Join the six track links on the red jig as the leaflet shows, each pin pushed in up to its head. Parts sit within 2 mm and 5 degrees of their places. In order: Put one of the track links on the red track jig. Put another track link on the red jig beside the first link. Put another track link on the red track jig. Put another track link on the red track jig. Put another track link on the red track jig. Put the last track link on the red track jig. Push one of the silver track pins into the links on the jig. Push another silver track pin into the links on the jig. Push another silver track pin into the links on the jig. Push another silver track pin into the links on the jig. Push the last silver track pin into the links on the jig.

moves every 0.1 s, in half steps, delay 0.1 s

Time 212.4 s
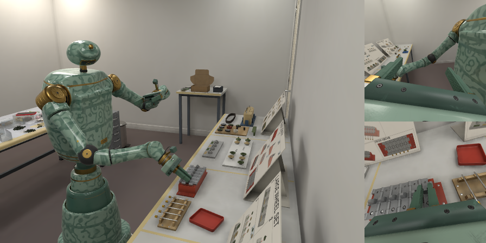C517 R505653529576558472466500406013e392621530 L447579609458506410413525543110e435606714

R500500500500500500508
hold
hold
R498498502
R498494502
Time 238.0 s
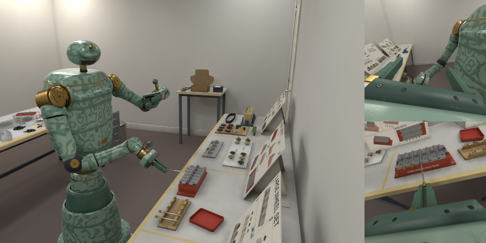C517 R477657559580552471466500406008e371635539 L447579609458506410413525543110e435606714

R500500500
hold
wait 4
R502500498
R507500495
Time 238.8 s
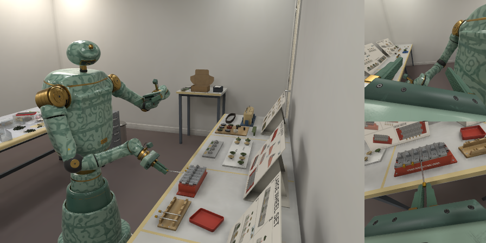C517 R478658559580552471466500406008e371635539 L446579609458506410413525543110e435606714

R509498496
R509498496
R511498496
R500498500
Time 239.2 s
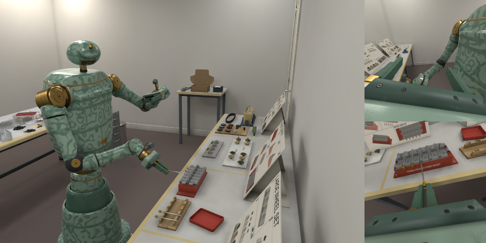C517 R479659559580552471466500406008e372634539 L446579609458506410413525543110e435606714

hold
R498502500
hold
hold
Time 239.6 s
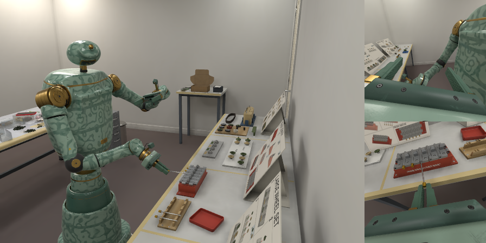C517 R479659559580552471466500406008e372634539 L447579609458506410413525543110e435606714

hold
hold
R498498500
R496498501
R493500503
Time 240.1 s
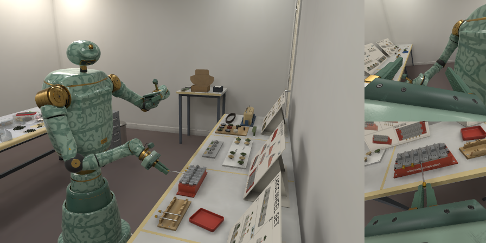C517 R479658559580552471466500406008e372635539 L447579609458506410413525543110e435606714

R496504501
R502502500
R507500497
R509498496
